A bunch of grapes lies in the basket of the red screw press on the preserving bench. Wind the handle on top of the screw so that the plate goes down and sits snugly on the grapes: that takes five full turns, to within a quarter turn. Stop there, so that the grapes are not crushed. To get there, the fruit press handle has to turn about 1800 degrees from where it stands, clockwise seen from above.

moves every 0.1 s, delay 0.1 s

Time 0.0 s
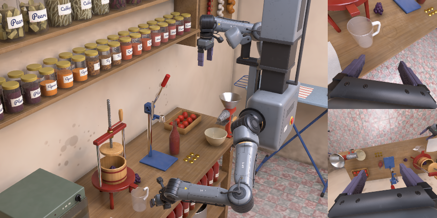C526 R553676750500600500448500415094e625640772 L496820641482575564596500528094e576755569

hold
R500498500 L500498500
R500494500e500494500 L500494500e500494500
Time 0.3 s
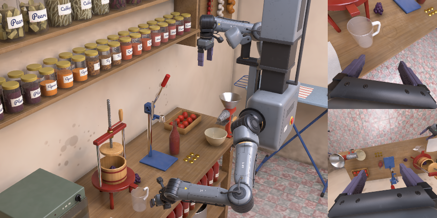C526 R553676750500600500448500415094e625640772 L496820641482575564596500528094e576755569

R500489500e500488499 L500489500e500488500
R500484500e500483499 L499485500e500483500
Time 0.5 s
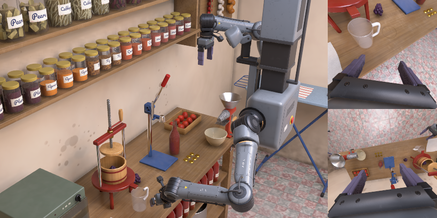C526 R553674750500600500448500415094e625639772 L496818641482575564596500528094e576754569

R500480500e500481501 L500480500e500481500
R500476500e500480502 L500475500e500479500
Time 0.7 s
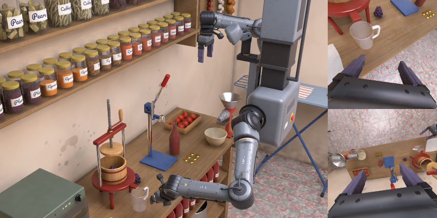C526 R553670750500600500448500415094e625636772 L496814641482575564596500528094e576750569

R500475500e500480501 L500475500e500478499
R500478500e500480500 L500479500e500479500
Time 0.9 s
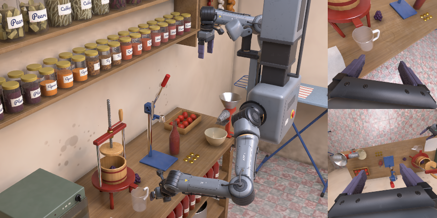C526 R553665750500600500448500415094e625631773 L496808641482575564596500528094e576745569

R500480500e500480500 L500481500e500480500
R500481500e500480500 L501480500e500480500
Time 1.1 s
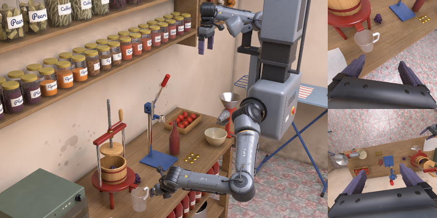C526 R553660750500600500448500415094e625626773 L496804641482575564596500528094e576741569

R500480500e500480500 L500479500e500480500
R500481500e500480500 L500481500e500480500
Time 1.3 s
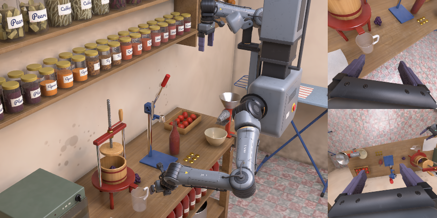C526 R553655750500600500448500415094e625622773 L496799641482575564596500528094e576736569

R500480500e500480500 L500481500e500480500
R500480500e500480500 L500480500e500480500
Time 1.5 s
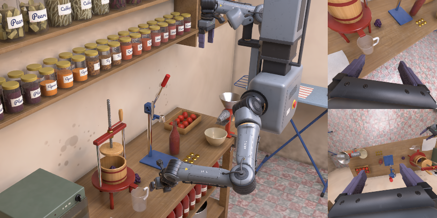C526 R553650750500600500448500415094e625615773 L496794641482575564596500528094e576729569

R500479500e500480500 L500479500e500480500
R500481500e500480499 L500481500e500481500
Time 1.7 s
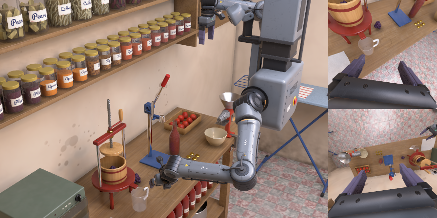C526 R553646750500600500448500415094e625613773 L496790641482575564596500528094e576727569

R500482500e500480499 L500482500e500481500
R500480500e500481500 L500481500e500480500
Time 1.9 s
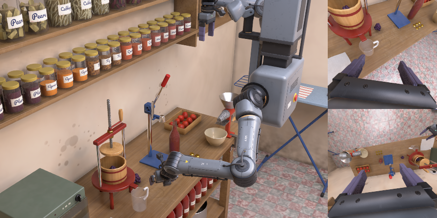C526 R553641750500600500448500415094e625606773 L496785641482575564596500528094e576721569

R500480500e500481500 L500481500e500481500
R500482500e499481500 L500481500e500481500
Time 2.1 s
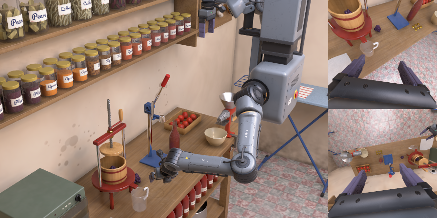C526 R553637750500600500448500415094e625604773 L496781641482575564596500528094e576718569

R500481500e499480500 L501481500e500481500
R500480500e500480500 L500480500e500480500
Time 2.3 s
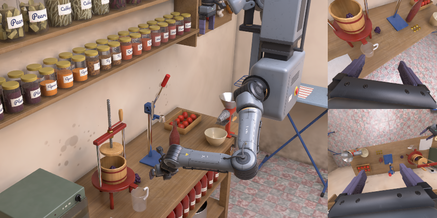C526 R553633750500600500448500415094e625600773 L496777641482575564596500528094e576714569

R500483500e500480499 L500483500e500481500
R500488500e499481498 L500488500e500483501
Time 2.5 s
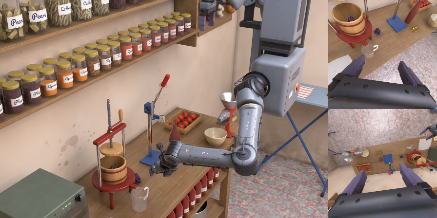C526 R553628750500600500448500415094e625593773 L496772641482575564596500528094e576707569

R500493500e499488498 L500493500e500490501
hold
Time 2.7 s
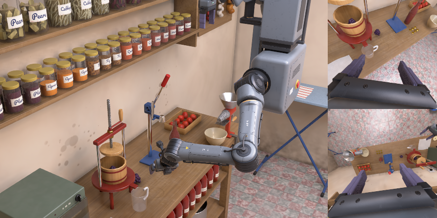C526 R553627750500600500448500415094e625591772 L496771641482575564596500528094e576706569

R500500500
hold
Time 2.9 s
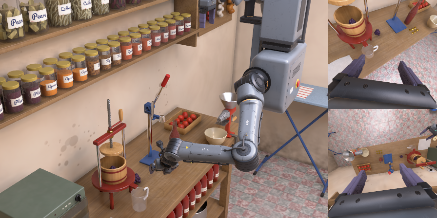C526 R553627750500600500448500415094e625590772 L496771641482575564596500528094e576705569

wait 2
B501503500
L500500500 B506512500
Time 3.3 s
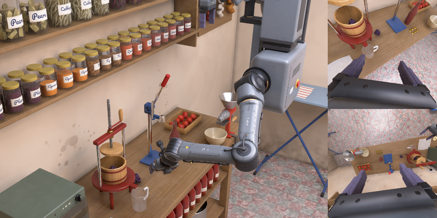C526 R553627750500600500448500415094e625590772 L496770641482575564596500528094e576705569

B513524500
B520536500
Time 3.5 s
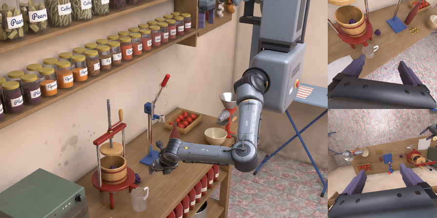C526 R552627749500600500448500415094e623590771 L495771640482575564596500528094e574705568

B525545500
B527549500
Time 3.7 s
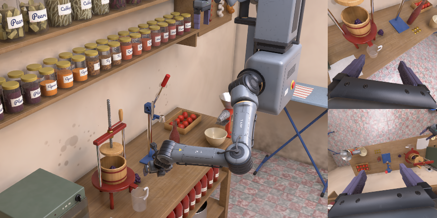C526 R544627745500600500448500415094e615590767 L487771636482575564596500528094e567705563

B526549500
B523544500
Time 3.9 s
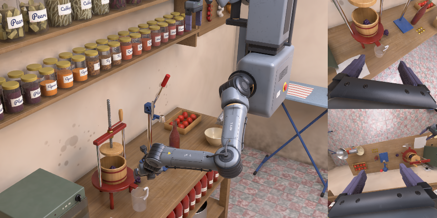C526 R533626738500600500448500415094e604590760 L476770629482575564596500528094e556705557

B519536500
B514525500
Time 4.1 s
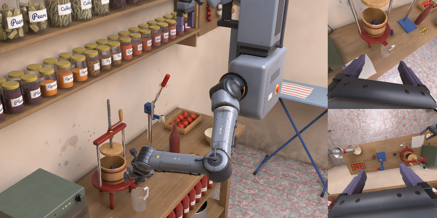C526 R523626732500600500448500415094e594590754 L465770623482575564596500528094e546705551

B507512500
hold
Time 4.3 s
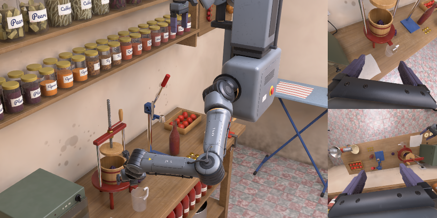C526 R516626728500600500448500415094e588590751 L459770619482575564596500528094e540705547

hold
hold
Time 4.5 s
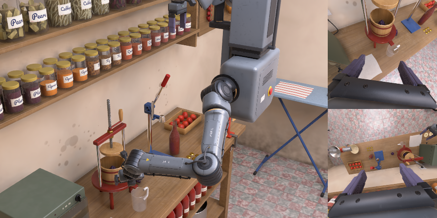C526 R516627728500600500448500415094e587590750 L459770619482575564596500528094e539705547

hold
hold
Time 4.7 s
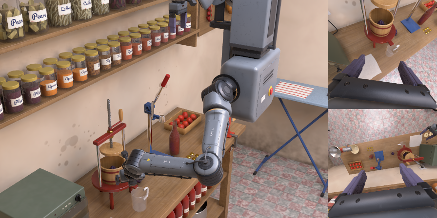C526 R516627728500600500448500415094e588590751 L459770619482575564596500528094e539705547

L498489512502496501460
L496478526504492502460
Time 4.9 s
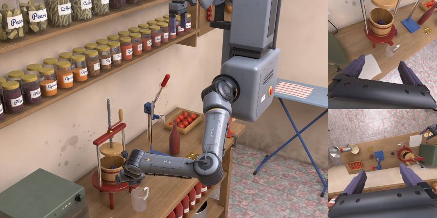C526 R516626728500600500448500415094e588590751 L459770619482575564596500528094e539705547

L495471535506490503460
L494466538506488503500
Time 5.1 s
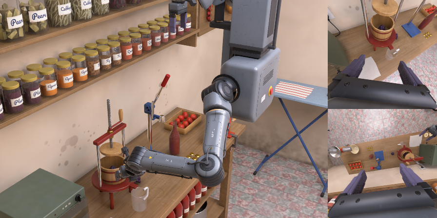C526 R516626728500600500448500415094e588590750 L458766625477572565594500533094e541707548

L494464540506488503465
L495465540506490503500
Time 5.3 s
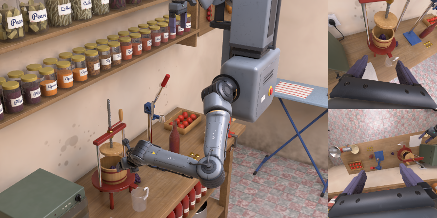C526 R516627728500600500448500415094e588590750 L457758633469569566591501542073e542710550

L495465540506491503500
L494465540505491503500
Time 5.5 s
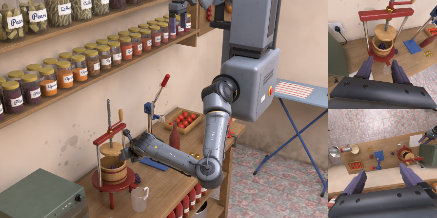C526 R516626728500600500448500415094e588590750 L455750642462565566587501549052e540713552

L495465539504492502500
L495465539504494502500
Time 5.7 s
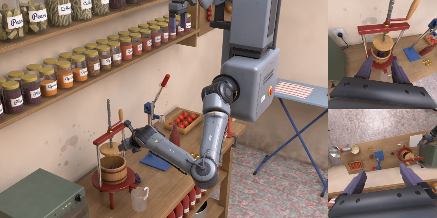C526 R516626728500600500448500415094e588590750 L454743651456562565583501555052e535714554

L495465540503495502500e456493514
L496466540502496501500
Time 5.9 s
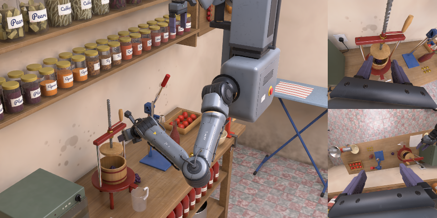C526 R516626728500600500448500415094e588590750 L453735660452559565580500560052e527713556

L497470535e451478514
L497475529e458481517
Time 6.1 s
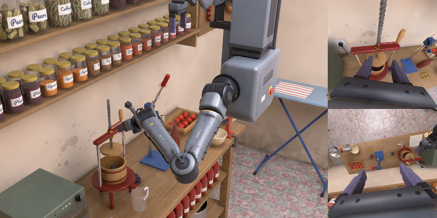C526 R516626728500600500448500415094e588590750 L452727669449558564578500562052e515710559

L498476526e463486521
L498477526e467493526
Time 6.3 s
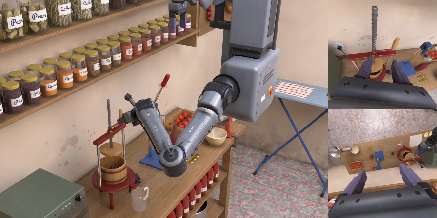C526 R516626728500600500448500415094e588590750 L451721676449558563578500563052e506706563

L497480522
L499489513
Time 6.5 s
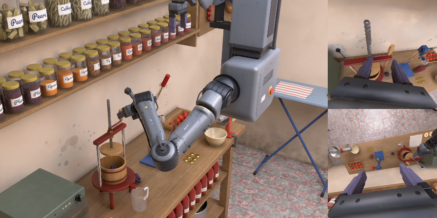C526 R516626728500600500448500415094e588590750 L450716681449558564578500563052e498704569

L500497504
hold
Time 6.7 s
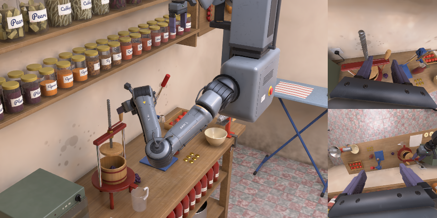C526 R516626728500600500448500415094e588590750 L450713685449558564578500563052e494704573

hold
L495510512
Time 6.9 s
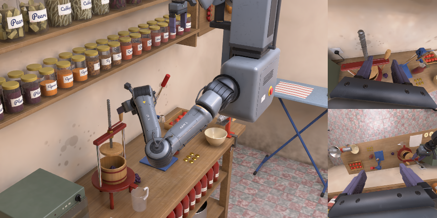C526 R516626728500600500448500415094e588590750 L450714685449558564578500562052e494704574

L490519524
L489522529
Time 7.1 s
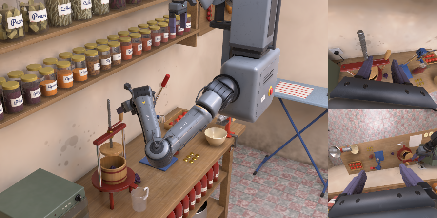C526 R516627728500600500448500415094e588590750 L448717688449558564578500562052e494709579

L488522527
L488522528
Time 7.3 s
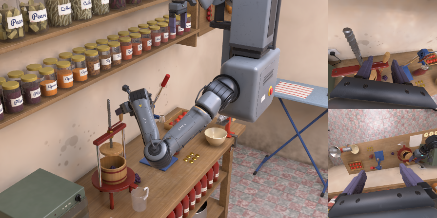C526 R516626728500600500448500415094e588590750 L446720693449558564578500562052e493711582

L488521527
L490518523
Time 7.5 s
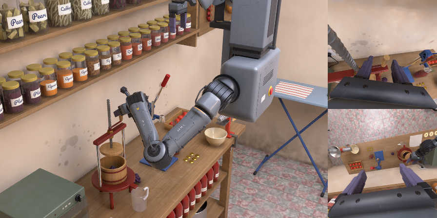C526 R516626728500600500448500415094e588590750 L444725700449558564578500562052e493715587

L493514517
L496508509
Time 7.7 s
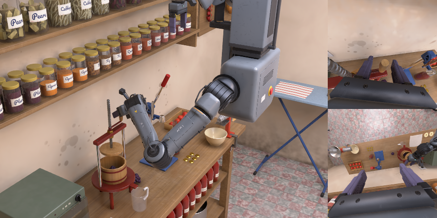C526 R516626728500600500448500415094e588590750 L441730706449558564578500562052e493719593

hold
hold
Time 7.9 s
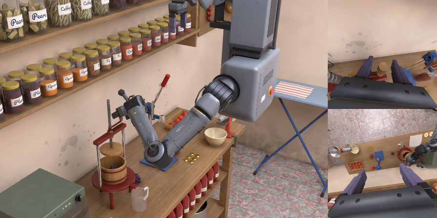C526 R516626728500600500448500415094e588590750 L440732707449558564578500562052e494720593

hold
L500499500500501500469
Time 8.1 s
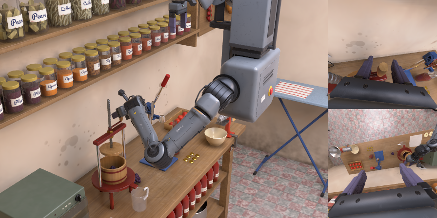C526 R516626728500600500448500415094e588590750 L440732707449558564578500562052e494720593

hold
hold
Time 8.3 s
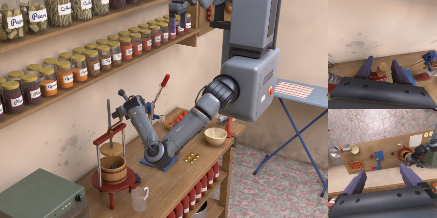C526 R516626728500600500448500415094e588590750 L440731707450558564579500562052e494719593

hold
hold
